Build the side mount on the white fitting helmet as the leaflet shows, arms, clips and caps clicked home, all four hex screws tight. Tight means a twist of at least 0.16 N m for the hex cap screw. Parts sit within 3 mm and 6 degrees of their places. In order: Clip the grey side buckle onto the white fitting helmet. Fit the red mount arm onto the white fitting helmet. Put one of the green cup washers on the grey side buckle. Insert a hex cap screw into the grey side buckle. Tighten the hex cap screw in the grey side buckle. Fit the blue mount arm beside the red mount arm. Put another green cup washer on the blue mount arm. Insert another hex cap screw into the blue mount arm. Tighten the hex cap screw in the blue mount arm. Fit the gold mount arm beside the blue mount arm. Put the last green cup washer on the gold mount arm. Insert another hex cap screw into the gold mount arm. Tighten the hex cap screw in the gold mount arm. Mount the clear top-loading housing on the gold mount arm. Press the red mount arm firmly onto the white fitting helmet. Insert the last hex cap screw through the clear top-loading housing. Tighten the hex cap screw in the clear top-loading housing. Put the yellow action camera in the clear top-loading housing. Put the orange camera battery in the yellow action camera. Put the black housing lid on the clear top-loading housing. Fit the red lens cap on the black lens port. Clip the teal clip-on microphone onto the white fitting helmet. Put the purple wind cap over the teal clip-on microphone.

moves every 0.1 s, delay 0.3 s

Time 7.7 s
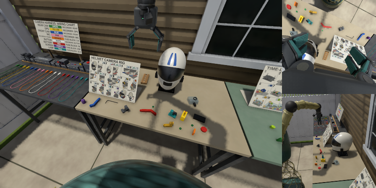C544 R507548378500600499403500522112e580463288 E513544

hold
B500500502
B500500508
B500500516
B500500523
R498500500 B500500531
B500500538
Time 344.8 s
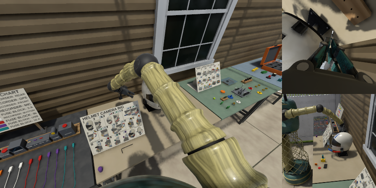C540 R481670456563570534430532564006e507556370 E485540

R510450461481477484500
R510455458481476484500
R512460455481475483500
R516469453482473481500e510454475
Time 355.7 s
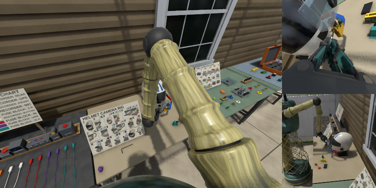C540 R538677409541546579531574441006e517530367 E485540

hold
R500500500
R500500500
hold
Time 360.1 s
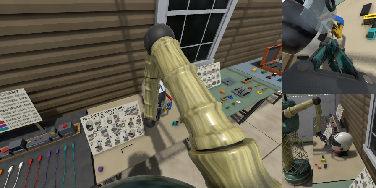C540 R539675407540547579531574440006e518527365 E485540

R500501501
hold
hold
hold
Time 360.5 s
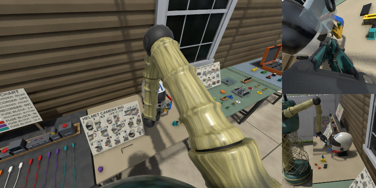C540 R539675408540546579531574441006e517528366 E485540

hold
R501500500
R503500501
R504500502
R505500502
R505500502
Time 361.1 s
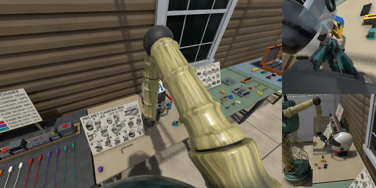C540 R539676408540546579531574441006e517528366 E485540

R504499502
R503500502
hold
hold
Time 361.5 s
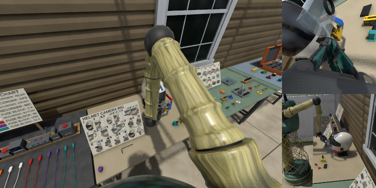C540 R541676409541546579531574441006e518529366 E485540

R501500502515500507500e508520510
R500500502531499514500
R500500502539499518500e506560520
R500500501542499520500
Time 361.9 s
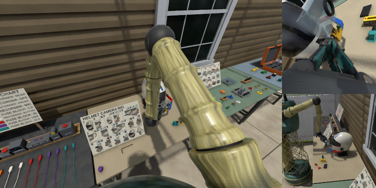C540 R542675409540544580530576443006e519528366 E485540

R500500500540499519500e490566510
R500501500532500515510e469553499
R498502501503503503507e468504491
R497502502472505490500
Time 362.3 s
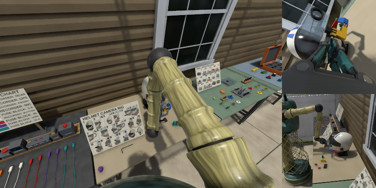C540 R542675410534503594506600495006e522551374 E485540

R500500500457505483500
R501501498454503480500e499430482
R501501499456501481500
R500501500460501482500
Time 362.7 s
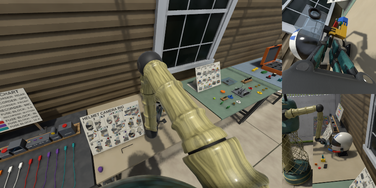C540 R541675410537503593505600494013e511553370 E485540

R501501499464501484500e489463480
R501499499469501486500
R501499499473501488500
R500500499477501491487e480491486
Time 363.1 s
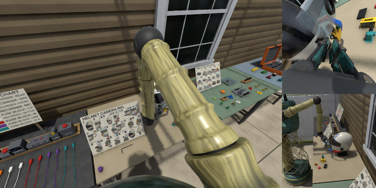C540 R541676409548550572533566432013e508529363 E485540

R499500501494501499500e503496499
R499499501514500507500e532502515
R500499501525499512500e534508519
R499499501531499515500e522518518
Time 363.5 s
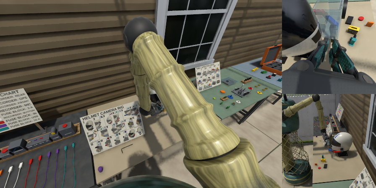C540 R542676409557564552540533415008e500522356 E485540

R497498502535500516500e514531519
R496498501538500518500
R498498500543499520500e506556521
R498498499547499522500
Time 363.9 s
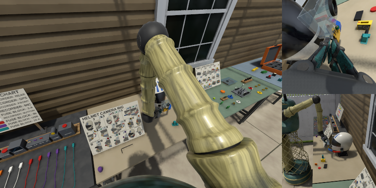C540 R542676410547549573530569434006e511525362 E485540

R498498498546499521500e490570512
R498499497538499518500e473558501
R497500497521499510500
hold
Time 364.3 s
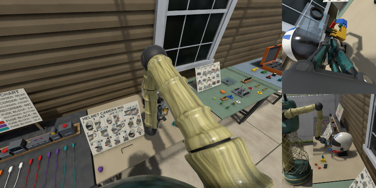C540 R542674411539507592504599491006e515547371 E485540

hold
hold
R497503497483500493510
R497504497466501485508
